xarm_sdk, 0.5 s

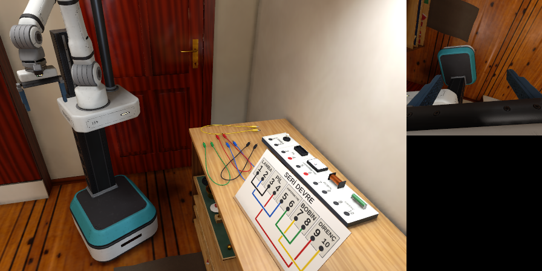R 360 -243 390, 0 0 -100, 0 -100 0, 110. Base. Camera 1403 -380 817, -66 54 -53, 63 78 2
arm.set_servo_cartesian([359.9, -243.0, 390.1, -179.9, -0.2, 0.0])
arm.set_gripper_position(850)
base.move(0.0, 0.0, 0.0)

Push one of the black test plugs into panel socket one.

arm.set_servo_cartesian([361.5, -241.3, 389.9, -180.0, -0.1, 0.0])
base.move(57.5, -1.4, -1.0)
